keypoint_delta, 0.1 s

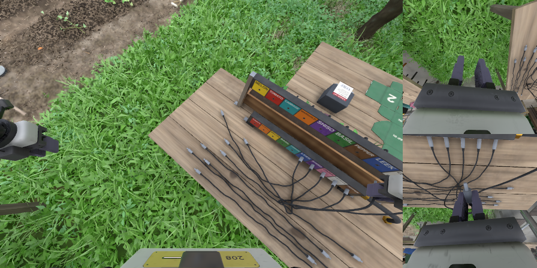R 537 477 -7, 0 100 0, 88 1 -48, 12. L -450 406 114, 0 100 0, 94 0 34, 25. Base. Head 0 69. Camera 739, 0 93 36, 100 0 0

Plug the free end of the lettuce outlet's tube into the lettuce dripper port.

R551509482512501497489501504 L500500500 B500500500 E500500
